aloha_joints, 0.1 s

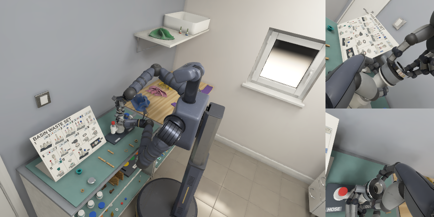R joints 101 17 -103 105 66 -97 120, 523 -46 251, 0 0 -100, 84 -55 0, 55, tips 15 11 124, 24 81 126, 7 81 126, -10 42 56, -22 42 51. L joints 21 1 -69 96 -65 -90 165, 517 -46 185, 94 -34 -9, -34 -94 0, 36, tips 15 -22 125, 24 -73 125, 6 -73 125, -10 -43 56, -22 -42 51. Torso joints 727. Base. Camera -96 983 1131, 23 -79 -57, -92 -37 14
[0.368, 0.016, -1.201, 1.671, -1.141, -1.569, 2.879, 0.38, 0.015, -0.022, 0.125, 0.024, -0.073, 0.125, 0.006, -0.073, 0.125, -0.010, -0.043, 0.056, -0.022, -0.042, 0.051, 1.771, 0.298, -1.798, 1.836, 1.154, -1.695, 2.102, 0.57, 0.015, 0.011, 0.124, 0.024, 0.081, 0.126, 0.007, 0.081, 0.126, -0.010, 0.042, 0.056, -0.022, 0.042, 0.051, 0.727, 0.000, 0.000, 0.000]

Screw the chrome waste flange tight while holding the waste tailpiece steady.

[0.369, 0.015, -1.202, 1.669, -1.143, -1.570, 2.878, 0.23, 0.015, -0.039, 0.121, 0.023, -0.064, 0.123, 0.006, -0.065, 0.123, -0.011, -0.042, 0.056, -0.021, -0.041, 0.052, 1.792, 0.428, -1.819, 1.952, 1.062, -1.454, 1.781, 0.68, 0.015, 0.004, 0.124, 0.024, 0.088, 0.126, 0.007, 0.089, 0.126, -0.010, 0.041, 0.058, -0.022, 0.041, 0.053, 0.727, 0.000, 0.000, 0.000]
